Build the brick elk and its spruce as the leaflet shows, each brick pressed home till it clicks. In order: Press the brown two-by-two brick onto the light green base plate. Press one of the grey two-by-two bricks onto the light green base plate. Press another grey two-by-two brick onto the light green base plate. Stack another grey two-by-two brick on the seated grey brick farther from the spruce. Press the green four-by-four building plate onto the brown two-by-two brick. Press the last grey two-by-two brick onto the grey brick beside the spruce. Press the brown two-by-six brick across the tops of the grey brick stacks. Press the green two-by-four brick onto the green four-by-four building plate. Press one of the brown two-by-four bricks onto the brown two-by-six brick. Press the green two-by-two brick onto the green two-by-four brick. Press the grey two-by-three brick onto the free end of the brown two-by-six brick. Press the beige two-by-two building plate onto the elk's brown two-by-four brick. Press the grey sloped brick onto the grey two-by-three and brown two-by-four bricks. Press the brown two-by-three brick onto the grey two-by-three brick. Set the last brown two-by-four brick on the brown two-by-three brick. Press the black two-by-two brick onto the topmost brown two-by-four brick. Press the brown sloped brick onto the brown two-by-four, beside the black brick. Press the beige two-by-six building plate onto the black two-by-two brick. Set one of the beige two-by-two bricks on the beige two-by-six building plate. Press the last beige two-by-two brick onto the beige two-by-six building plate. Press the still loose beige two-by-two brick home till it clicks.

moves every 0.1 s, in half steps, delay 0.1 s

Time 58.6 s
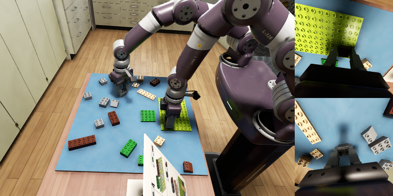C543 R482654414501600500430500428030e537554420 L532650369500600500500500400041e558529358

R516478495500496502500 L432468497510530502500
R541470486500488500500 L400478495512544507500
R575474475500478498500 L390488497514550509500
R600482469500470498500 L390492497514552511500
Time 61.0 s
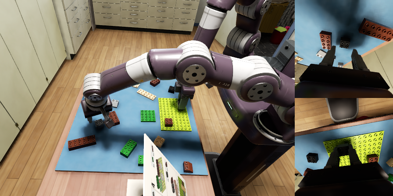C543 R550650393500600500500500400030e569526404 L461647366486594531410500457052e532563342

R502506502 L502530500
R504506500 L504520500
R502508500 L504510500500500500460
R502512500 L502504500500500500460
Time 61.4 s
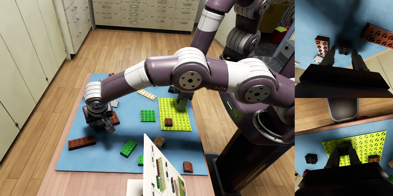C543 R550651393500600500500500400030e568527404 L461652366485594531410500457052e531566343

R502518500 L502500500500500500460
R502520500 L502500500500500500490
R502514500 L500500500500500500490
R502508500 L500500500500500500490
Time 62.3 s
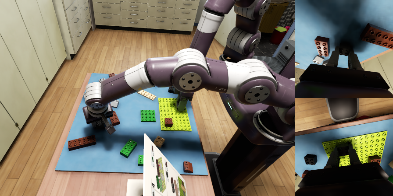C543 R550652393500600500500500400030e568527404 L461652366485594531410500457031e531567342

hold
R502502500500500500510 L506478502500502502500
L518456503500504502500
L554444509500508500500
R504494500 L591448514500512500500
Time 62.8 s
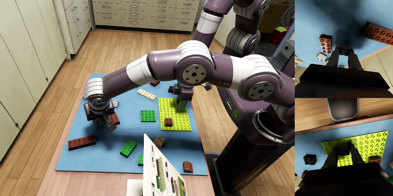C543 R549652393500600500500500400040e568528403 L465645367485594531409499459031e534556343

R504476502 L615464517498516500500
R494458506498496500511 L625484518498518500500
R457454520496490502500 L625494518500518500500
R420460534494486504500 L623498518500518500500
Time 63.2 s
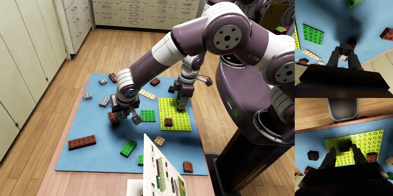C543 R546645395500600498504498400051e570523408 L491640370487594532405497470031e547536344

R398476543492482506500e489496528 L623500518500518498500e546448510
R392492547494478508500 L625500518500520498500
R390500547494478510500 L625498518500520498500
R390502547493478514500 L627498518502518498500
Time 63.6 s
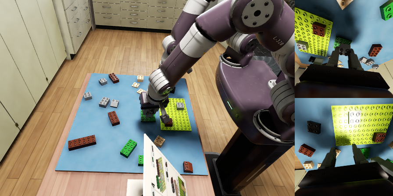C543 R522642404496600491519492402051e562526418 L517640374491594533401496484031e558526347

R390502547493476516500 L627500518502518496500
R390500547495476516500 L623504518500518494500
R390500547497476516500e448538534 L603518515500514494500
R388502549497476516500e446540534 L578532510502510496500
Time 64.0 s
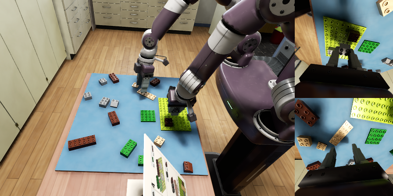C543 R498643414488598485537491408051e552534426 L543642377497594533400499495031e570523349

R386502547497476518500 L544532506502508498500e502522508
R388502547499478518500 L518522503
R390500547501480518500 L506512500
R392500545501482516500
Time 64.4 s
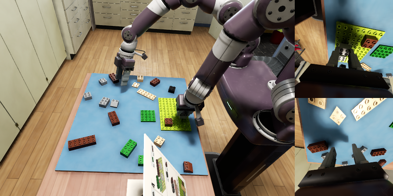C543 R473643425480596481553494416051e541546433 L548647378500594534400500499031e570527350

R404500542501484514500
R420500534501488512500
R447500524500494510500
R471500513500496506500
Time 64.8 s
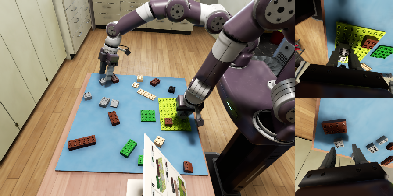C543 R457643432475594479561498421051e535558437 L548647378499594534400500499031e570527350

hold
hold
hold
hold
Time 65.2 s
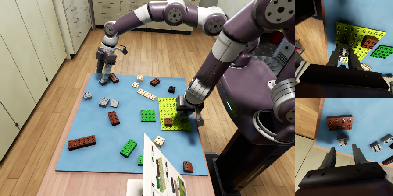C543 R455644433474594478562499422051e534562438 L548647378499594534400500499031e570527350

hold
hold
L500500500
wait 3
R500516500 L504502496
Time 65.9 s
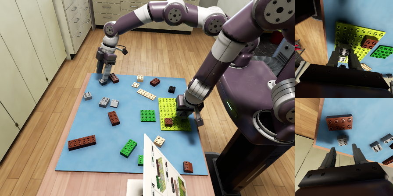C543 R454644433474594478562499422051e534562438 L548648378500594534400500499031e570527350

R498534500 L504504494
R498540498 L502504496
R500536498 L502504498498500500500
R502526500 L502506498
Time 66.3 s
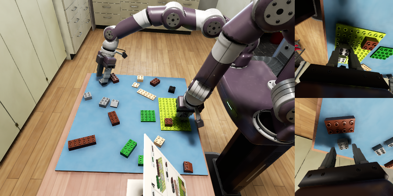C543 R454651433474594478562499422051e532569438 L548649377500594534400500499031e570528350

R504516500502500502460 L502506498500500500500
R502504500502500502460 L504510498
R502498498500500500460 L502516500
R502498500500500500490 L502518500
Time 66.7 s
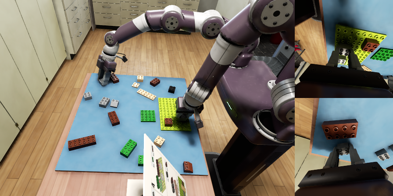C543 R454654433473594479562500422031e532570438 L548650377499594534400500499031e569530350

R502500500500500500490 L502516500
R500500500500500500490 L502510500
L502504500
L502502500
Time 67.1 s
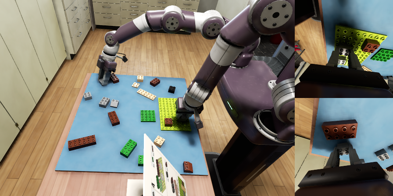C543 R454654433473594479562500422031e532570438 L548650377500594534400500499031e569530350

hold
hold
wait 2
L502502500500500500510
hold
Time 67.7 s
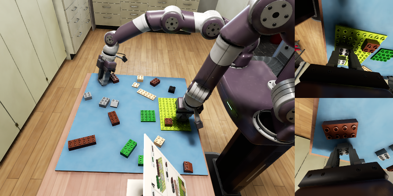C543 R454654433473594479562500422031e532570438 L548650377500594533400500499031e569530350

hold
L504498498
R506486498500498500500 L504486498500498500500
R510464496500496500500 L502468498500496498500
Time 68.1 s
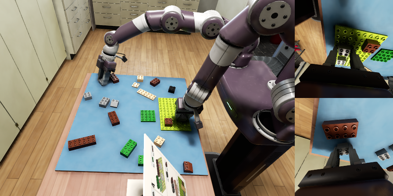C543 R454654433473594479562500422031e532569438 L549651377500594533400500499041e570529350

R531448485502490500500 L490456498498482492540
R568446469502482500500 L472458497497460484540
R596456458502476500500 L460468496497446478532
R610476453502472500500 L454482496495442476500
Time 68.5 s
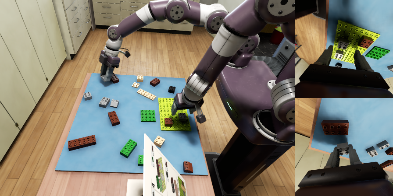C543 R463644429474594478570502428031e539550435 L544642377501595532403508478084e567522349

R614490449502468500500 L454492496495442476500
R616496449500468498500 L454496496495442478500
R616496449500468498500 L454496494489442481500
R616496449500466500500 L456498492480442489500
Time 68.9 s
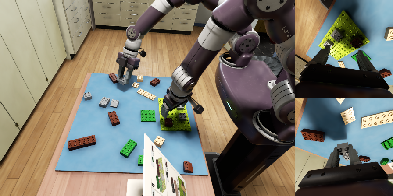C543 R488642418478594474584504445031e551536431 L534640376504596529424522438084e561522350

R618496449500466500500 L458500492474444495500
R618496451500466498500 L458500490470446499500
R616496451500466498500 L457500488470444501500
R616498449498466498500 L452498490474442501500
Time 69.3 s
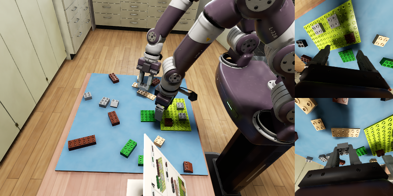C543 R513641408485594470595505468031e563528426 L524640374499599511457510410084e559524355

R618498449498468496500 L452498492482444499500
R618496449498470494500 L454498494492450498500
R610500453498474494500 L464498496498462498500
R596508460498478494500 L480498499500476498500
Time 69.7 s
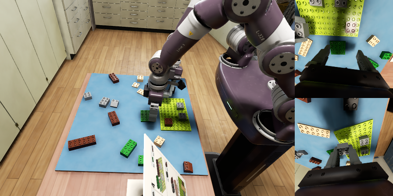C543 R538640397494594467599503490031e575524422 L513640373499600500495500400084e554529357

R569514471498484494500 L492498500500488500500
R535516486498490496500
R512514495 L500500500
hold
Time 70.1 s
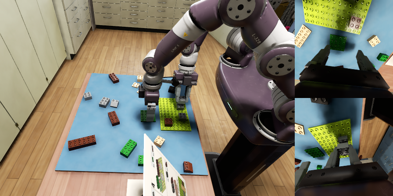C543 R550643392500594466600500500031e577526420 L511640373500600500503500400084e554529357

hold
hold
hold
hold
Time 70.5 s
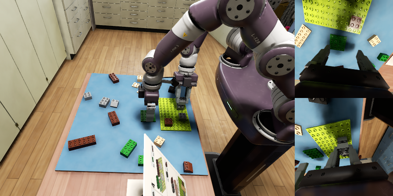C543 R550644392500594466600500500031e577526420 L511640373500600500503500400084e554529357

R500504498
R498510498
R500508498
R502506498
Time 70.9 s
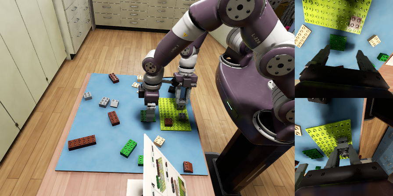C543 R549645392500594466600500500031e576527420 L511640373500600500503500400084e554529357

R502504498
R502506500
R502510500
R502514500
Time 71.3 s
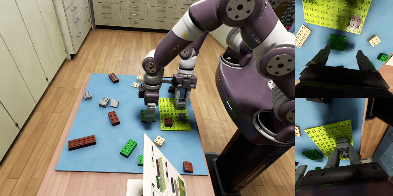C543 R549647392500594466600500500031e576528419 L511640373500600500503500400084e554529357

R502518500
R502518500
R502510500
R502502500
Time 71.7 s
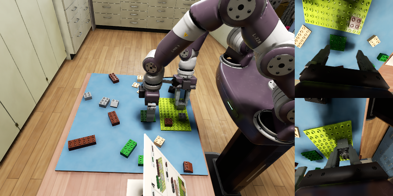C543 R549647392500594466600500500031e576529419 L512640373500600500503500400084e554529357

Re494500496 L500498500
R502500500
hold
hold
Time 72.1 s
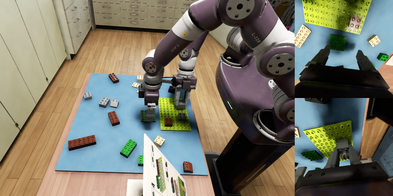C543 R549647392500594466600500500031e575529419 L511640373500600500503500400084e553529357

R502500500500500500510
hold
R502496500
R504476500
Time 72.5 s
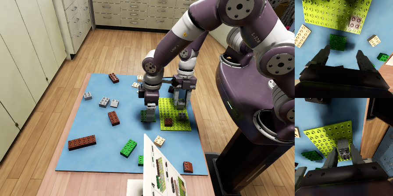C543 R549648392500594466600500500041e575529419 L511640373500600500503500400084e553529357

R498454502500504500500
R473432511500514502500
R445422521500522504511
R416442536500528506500
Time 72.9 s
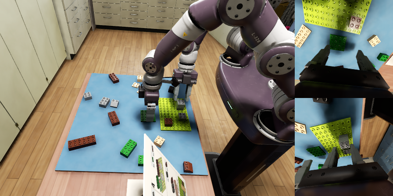C543 R545636393496594466600502493041e580519422 L511640373500600500503500400084e553529357

R396474547502532510500
R387496553502534510500
R387506555502534508500
R387512553500536508500
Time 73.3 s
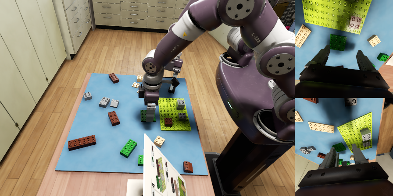C543 R523631404483593468595507470052e571521426 L511640373500600500503500400084e553529357

R384514547500538508500 L502500502
R382514533498540508500 L503510516
R379514518496540508500 L503520530
R378516502494540506500 L503518528
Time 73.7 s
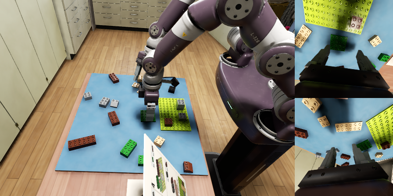C543 R497635412471592473583510445052e557530428 L511642375500600500503500400084e552531359

R378516488490538504500 L501512520
R381514474490536504500 L502504508500500500500
R383512469490534504500
R383512467488534505500
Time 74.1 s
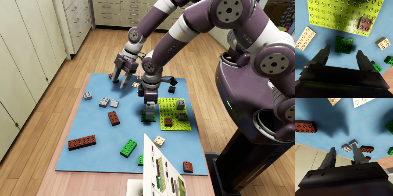C543 R471639409464590476565506424052e543543425 L511645379500600500503500400084e552532361

R383512471488532505500
R395512481490526506500
R412510492494520506500
R442506499496514504500
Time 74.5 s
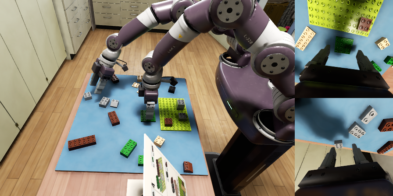C543 R447642405457588478547501412052e533563422 L511644379500600500503500400084e552532361

R470502501498508504500
R488500501 L504498500
R498498500
hold
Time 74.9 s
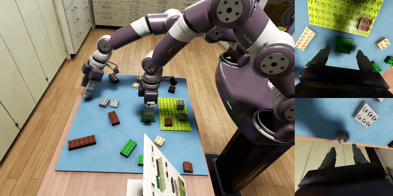C543 R440643405455587479543500410052e532569422 L511644379500600500503500400084e552532361

hold
L500518500
L500534500500498500500
L500536500
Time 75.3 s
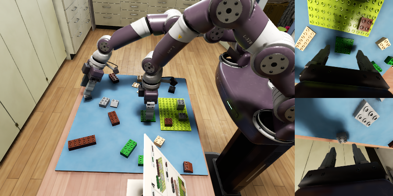C543 R440643405455587479543500410052e532569422 L511646379500600500503500400084e551533361

L502532500
L502524500
L502516500
L502508500
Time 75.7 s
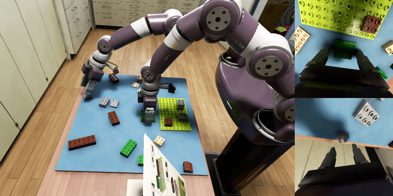C543 R440643405455587479543500410052e532569422 L511654379500600500504500400084e548539363

L502504500
hold
hold
L502498498500500500460
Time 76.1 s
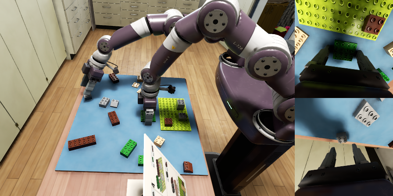C543 R440643405455587479543500410052e532569422 L511655380500600500504500400084e548539363

L502498498500500500460
L502498500500500500460
L502498500500500500490
L502498500500500500490
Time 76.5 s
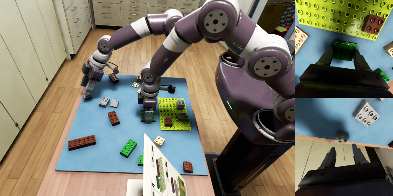C543 R440643405455587479543500410052e532569422 L511655379500600500504500400063e547539363

L502498498500500500490
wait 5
L502482500
L508462496
L529446485
